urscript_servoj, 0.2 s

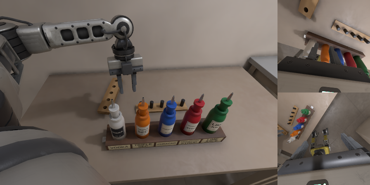R joints 158 27 -125 84 -34 102 -136, 371 -159 1303, 0 0 -100, 0 -100 0, 110. L joints 76 70 -77 109 -82 92 -91, 376 295 961, -15 -16 -98, 76 -65 -1, 36. Torso joints 430. Base. Head 36 45. Camera 106 48 1306, 57 42 -71, 59 -81 0
servoj([2.7582, 0.4716, -2.1850, 1.4626, -0.5966, 1.7888, -2.3782]) # right
rq_move(0) # right
servoj([1.3303, 1.2137, -1.3477, 1.9044, -1.4318, 1.6071, -1.5862]) # left
rq_move(171) # left
set_torso([0.430])
set_base([0.000, 0.000, 0.0000])
set_head([0.6295, 0.7853])

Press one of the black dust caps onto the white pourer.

servoj([2.7573, 0.4728, -2.1858, 1.4664, -0.5971, 1.7860, -2.3773]) # right
servoj([1.2716, 1.0902, -1.4087, 1.7287, -1.5113, 1.4853, -1.5356]) # left
set_torso([0.431])
set_base([0.000, 0.000, -0.0002])
set_head([0.6270, 0.7838])
